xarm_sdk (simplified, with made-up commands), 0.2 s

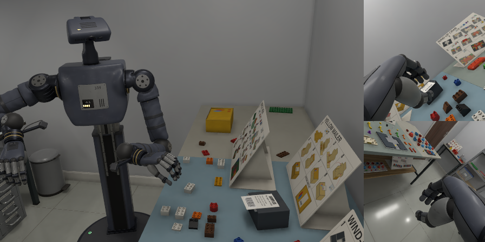R 499 -200 201, 24 6 -97, 94 25 24, 21, tips 15 29 125, 21 65 125, 4 65 125, -12 66 122, -28 67 109. L 534 308 165, 42 61 -68, -43 -52 -74, 25, tips 15 -27 124, 21 -67 125, 4 -67 125, -13 -67 122, -27 -69 109. Base. Camera 1438 276 726, -93 8 -36, 11 99 -5
right.set_servo_cartesian([499.2, -199.8, 201.2, 165.9, 0.0, 105.1])
right.set_gripper_position(183)
right.move_thumb(15.1, 29.4, 124.7)
right.move_index(21.1, 64.9, 124.9)
right.move_middle(3.9, 65.2, 125.4)
right.move_ring(-12.3, 65.5, 121.8)
right.move_little(-27.5, 67.3, 109.4)
left.set_servo_cartesian([533.8, 308.2, 164.7, -132.6, 2.4, -36.7])
left.set_gripper_position(219)
left.move_thumb(15.0, -26.9, 124.2)
left.move_index(21.0, -66.7, 125.3)
left.move_middle(3.8, -66.5, 125.1)
left.move_ring(-12.8, -67.1, 121.9)
left.move_little(-27.3, -69.1, 109.3)
base.move(0.0, 0.0, 0.0)

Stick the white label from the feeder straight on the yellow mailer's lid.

right.set_servo_cartesian([499.3, -199.6, 201.3, 165.9, 0.0, 105.1])
right.set_gripper_position(185)
right.move_thumb(15.3, 29.1, 124.8)
right.move_index(21.1, 65.1, 125.5)
right.move_middle(3.8, 65.2, 124.8)
right.move_ring(-12.3, 65.5, 121.9)
right.move_little(-27.6, 67.8, 109.3)
left.set_servo_cartesian([541.0, 336.4, 152.5, -129.5, 2.7, -28.3])
left.set_gripper_position(221)
left.move_thumb(14.6, -27.3, 124.2)
left.move_index(21.0, -66.8, 125.2)
left.move_middle(3.8, -66.6, 125.0)
left.move_ring(-12.8, -66.3, 121.9)
left.move_little(-27.4, -69.2, 109.4)
base.move(0.1, 0.0, 0.0)
